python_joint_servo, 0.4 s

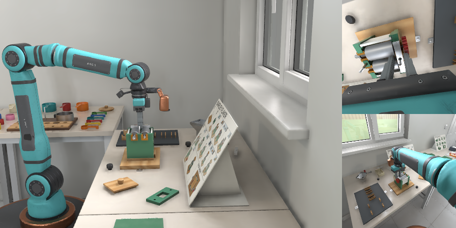R joints -1 -10 112 0 78 -14, 550 11 134, 0 0 -100, -27 96 0, 24. Camera 1094 -1550 586, -25 94 -24, 97 25 -2
arm.servo_j([-0.025, -0.178, 1.947, -0.004, 1.365, -0.243])
arm.gripper.move(0.024)

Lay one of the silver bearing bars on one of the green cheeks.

arm.servo_j([-0.023, -0.144, 1.855, 0.006, 1.442, -0.007])
arm.gripper.move(0.027)
